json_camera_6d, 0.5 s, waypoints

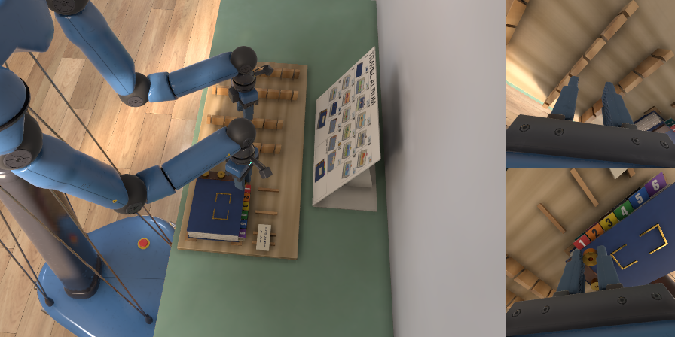R -29 37 1549, 0 57 82, -54 69 -48, 22. L -25 -176 1690, 0 57 82, 43 74 -51, 37. Base. Camera 1399, 0 -57 -82
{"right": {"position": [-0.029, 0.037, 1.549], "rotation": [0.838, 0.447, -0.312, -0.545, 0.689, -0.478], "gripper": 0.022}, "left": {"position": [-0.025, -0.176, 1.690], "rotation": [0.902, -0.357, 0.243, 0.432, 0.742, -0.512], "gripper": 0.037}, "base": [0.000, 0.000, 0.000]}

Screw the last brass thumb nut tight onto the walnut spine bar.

{"right": {"position": [-0.054, 0.009, 1.568], "rotation": [1.000, -0.012, 0.011, 0.016, 0.823, -0.568], "gripper": 0.000}, "left": {"position": [-0.025, -0.176, 1.690], "rotation": [0.902, -0.357, 0.243, 0.432, 0.742, -0.512], "gripper": 0.037}, "base": [0.000, 0.000, 0.000]}
